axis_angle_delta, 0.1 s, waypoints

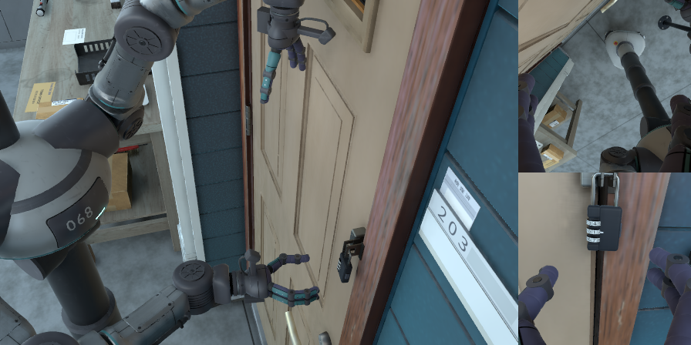R 455 113 1433, 80 60 1, 59 -79 14, 59, tips 0 -37 96, 8 34 97, -8 33 97. L 331 242 1672, 0 0 -100, 0 -100 0, 83, tips 0 50 96, 8 -49 97, -8 -49 97. Camera 608 -285 2064, -37 61 -70, 86 51 0

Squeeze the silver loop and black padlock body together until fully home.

right position: -2.3 -1.6 0.0; rotation: -0.01 0.06 1.00 0.3; gripper: 6.7; thumb: 0.0 -0.3 0.0; index: 0.0 0.5 0.0; middle: 0.0 0.5 0.0
left position: 0.0 0.0 0.0
